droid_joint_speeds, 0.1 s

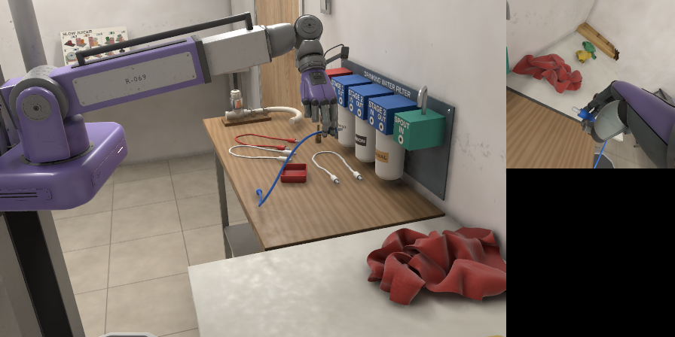R joints -17 97 125 -37 -99 93, 666 68 1036, 4 1 -100, 16 -99 -1, 9, tips 16 37 121, 24 62 122, 6 61 123, -8 29 65, -17 31 57. Torso joints 660. Base. Camera 593 -971 1415, -9 91 -41, 100 7 -6

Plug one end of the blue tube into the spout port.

[-0.02, -0.19, 0.126, -0.01, 0.03, 0.04, 1.00, 0.000, 0.000, 0.000, 0.000, 0.000, 0.000, 0.000, 0.000, 0.000, 0.000, 0.000, 0.000, 0.000, 0.000, 0.000, 0.000, 0.000, 0.000, 0.00]
